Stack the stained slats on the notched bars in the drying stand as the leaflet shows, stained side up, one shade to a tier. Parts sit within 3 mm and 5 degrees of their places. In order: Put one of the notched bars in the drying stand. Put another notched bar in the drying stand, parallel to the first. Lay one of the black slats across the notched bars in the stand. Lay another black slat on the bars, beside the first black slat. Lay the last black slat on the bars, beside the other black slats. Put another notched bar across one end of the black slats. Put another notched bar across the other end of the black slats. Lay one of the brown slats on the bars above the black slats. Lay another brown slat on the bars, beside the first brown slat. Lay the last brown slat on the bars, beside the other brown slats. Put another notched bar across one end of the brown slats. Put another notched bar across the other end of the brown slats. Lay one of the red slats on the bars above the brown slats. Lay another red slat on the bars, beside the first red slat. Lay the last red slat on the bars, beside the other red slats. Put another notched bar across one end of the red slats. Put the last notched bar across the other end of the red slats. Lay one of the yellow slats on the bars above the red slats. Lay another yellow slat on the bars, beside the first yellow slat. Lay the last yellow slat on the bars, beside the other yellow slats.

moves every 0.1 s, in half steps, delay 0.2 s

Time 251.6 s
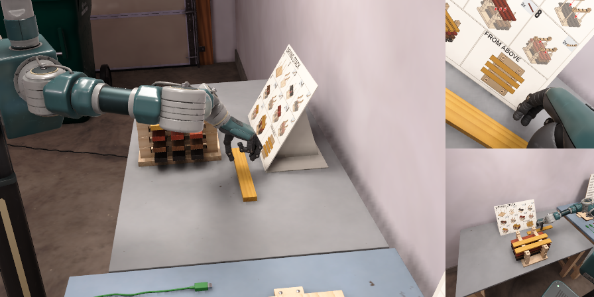C526 R502680606501600501600499509045t515517624i524576625m507577626r490541566l479539560e468606523

R499512496
R498524489
R498532489
R498532494
R499528498
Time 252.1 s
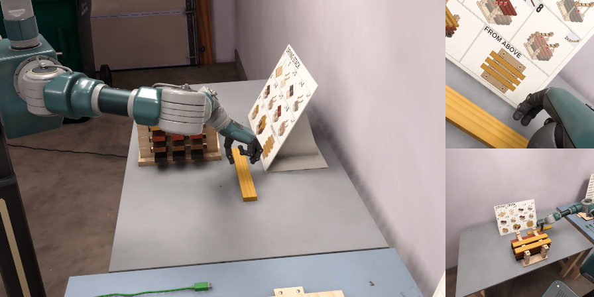C526 R502682605501600501600499509045t515517624i524576625m507577626r490541566l479539560e468607523

R498522501
R497512502
hold
hold
Rt500503500i500497500m500497500
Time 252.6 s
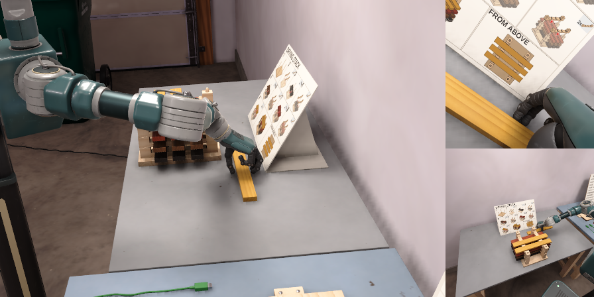C526 R502689604501600501600499509045t515517624i524576625m507577626r490541566l479539560e468611523

Rt500505500i500495500m500494500
Ri500495500
Rt500504500i500495500m500494500
Rt499500500i500495500m500499500
Rt500512498i499495499m500494498r500500499l500501499
Rt502527492i498489497m499488495r500500497l501500497
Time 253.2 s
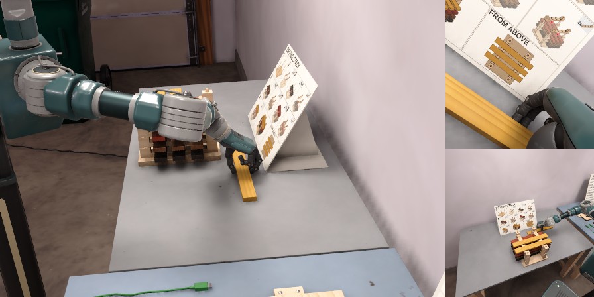C526 R502689604501600501600499509036t515520624i524572625m507571626r490541566l479539560e468611523

Rt504537487i498484495m499483493l501500497
R497494499r500500497l501501497
R498474501t504535487i498481495m499481493r500500497l501500497
R497448502l500500498e499476491
R494420506t503533488i498482495m499482493r500500497l500500498e498460487
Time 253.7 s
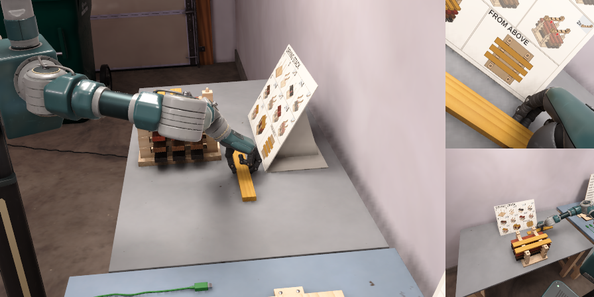C526 R502688604501600501600499509032t515523624i524570625m506570625r490541562l479540556e468611523

R493402507t503531489i498484495m500484494l500500498e499456491
R489394512t502528491i499486496m500486495r500501497l500501498e498454497
R484396520500500500500t502525493i499487497m500487496l500501498e501456504
R478400529t502524493i499488497m500488496r500501498e503456515
R470404539t501522494i498489497l500501499
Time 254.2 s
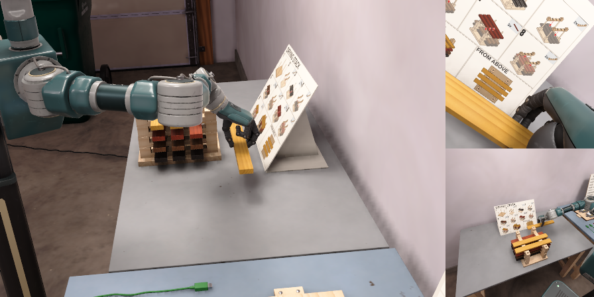C526 R501665606501600501600499509032t515523624i524570625m506570625r490541558l479540553e467601521

R461416550t501521494m499489496r499501499l500501499
R454426561i499490497
R444448572500502500500t502522494i499489497m499488496r500501499
R440466580t502527492i499487496m500486495r500501499e512474583
R436484585t502530490i498485496m500485494e508480593
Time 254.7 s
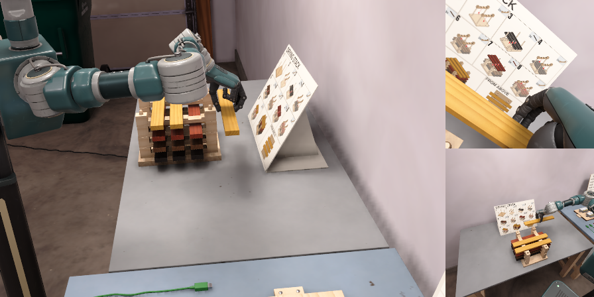C526 R491643618501600502600499509033t515523624i524570625m506570626r490542556l478541551e469590530

R434496586t503531490i498484496m500484494e505488595
R433504584m499484494e500498598
R437508582e494502597
R442518576t503530490i499485496m499485494e490508590
R451524563500500500500t502528491i499486496m499486495e488512577
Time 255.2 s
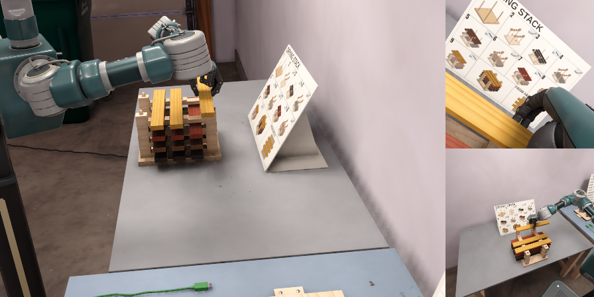C526 R474640641501600501600499508032t515523624i523570625m507570625r490543556l478541551e471586555

R467530541
R483530518t502526492i498487496m499487495
R493518504i498488497
hold
Ri499487497
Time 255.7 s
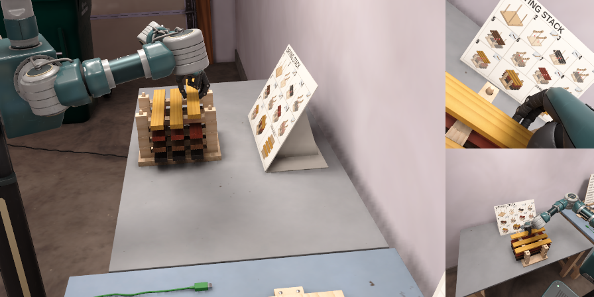C526 R465648653501600501600499508032t515522624i523570625m506570625r490543556l478541551e469589572

Rt502527492
R498500501
R499506503498498501500
R499514503
R497520502t502526493
R497522502
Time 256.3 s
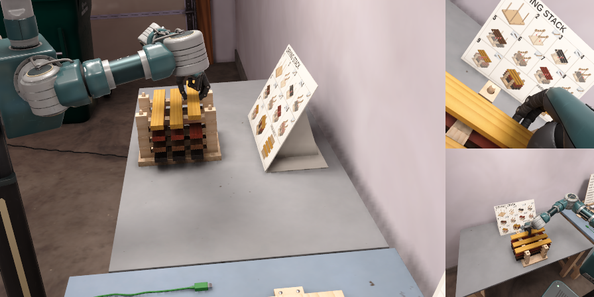C526 R466649653500600501600500509032t515522624i524570625m506570625r490543556l478541551e469590572

R497520502
R497516499
R497512499t502525493i499488497m500488496
R498508501
hold
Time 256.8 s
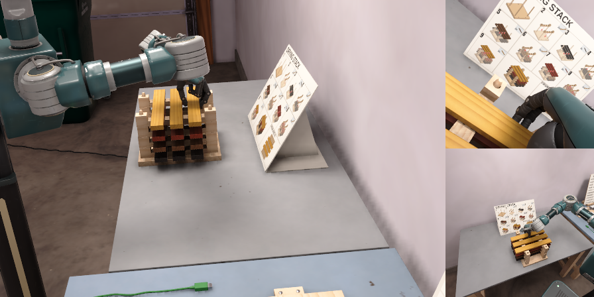C526 R465654653500600501600500509033t515522624i524570625m506569625r490543556l478541551e469593573

hold
Rt501513497i499494498m500494498
R498500501t499500500i499500500m500499500
R496498501t500499500i500501500m500501500
Rt500499500i500502500m500502500
R496496501t500499500i501502500m500502500
R497492499t500498500i500503500m500503500
R491476497t500496500i500503500m500503500
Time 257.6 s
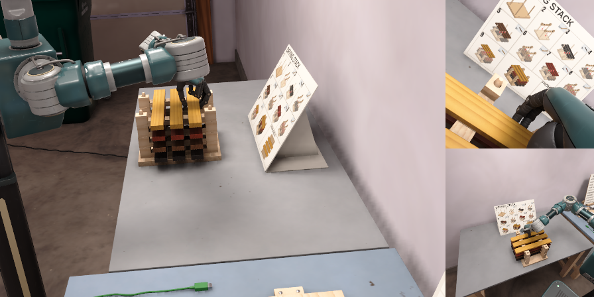C526 R465654653500600501600500509037t515520625i524572625m506572626r490543556l478541551e469594573

R482460490t500498500r500499502l500499501e499472491
R469442482r500500503l500500503
R456428474t500501500r500499503l500499503
R451424470502500499500r500498506l501498506e493454486
R450424471t500501500e485426484
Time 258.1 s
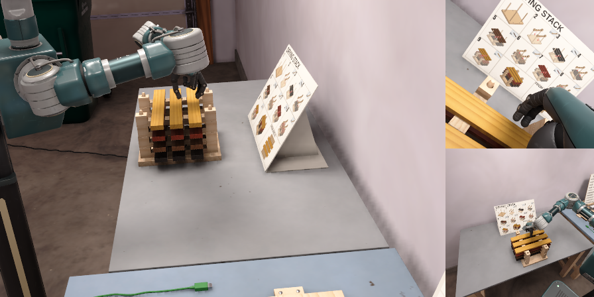C526 R461644650500600501600500509043t515517625i524575625m506575626r490542558l478541553e469588571

R449424469r500500504l501499504e474404481
R449426469t500501500r500500502e471412481
R453432471r500500502l500500501e470422479
R457440475500500500500r500500502l500500501e471436481
R469462482
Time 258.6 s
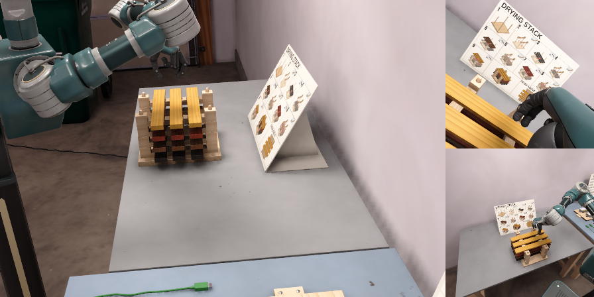C526 R448624641501600502600499509042t515518625i524575625m506575626r490540564l479539559e464569567

R482486490r500500501
R492498498
hold
R496498501
hold
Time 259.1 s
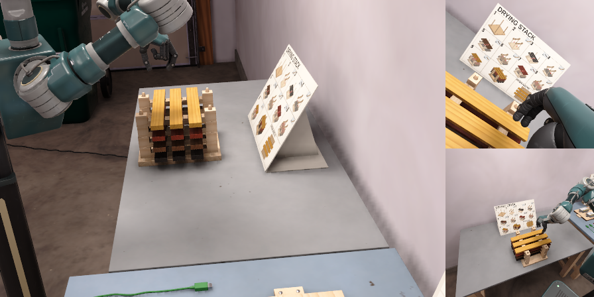C526 R443618638501600502600499509042t515519625i524575625m506575626r490540566l479539559e460560564

hold
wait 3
R496502501
hold
hold
hold
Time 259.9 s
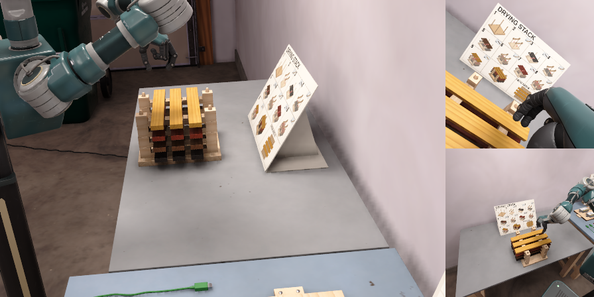C526 R443618638501600502600499509042t515519625i524575625m506575626r490540566l479539559e460560564

hold
hold
hold
hold
hold
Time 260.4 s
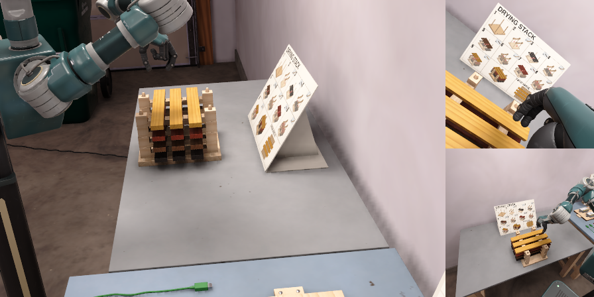C526 R443618638501600502600499509042t515519625i524575625m506575626r490540566l479539559e460560564

hold
hold
hold
hold
hold
